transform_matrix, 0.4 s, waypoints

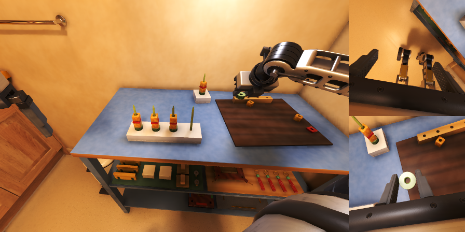R 407 -468 979, 53 -30 -79, -49 -87 0, 34. L 397 169 1054, 0 0 -100, 0 -100 0, 110. Camera 116 -38 1251, 68 -34 -65, -44 -90 0
right matrix: 0.689 -0.489 0.535 0.407 -0.385 -0.872 -0.302 -0.468 0.614 0.002 -0.789 0.979; gripper: 0.034
left matrix: 1.000 0.000 0.000 0.397 0.000 -1.000 0.001 0.169 0.000 -0.001 -1.000 1.054; gripper: 0.110

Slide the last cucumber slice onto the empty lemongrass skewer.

right matrix: 0.690 -0.489 0.534 0.418 -0.387 -0.872 -0.299 -0.321 0.612 0.000 -0.791 0.997; gripper: 0.031
left matrix: 1.000 0.000 0.000 0.397 0.000 -1.000 0.000 0.169 0.000 0.000 -1.000 1.054
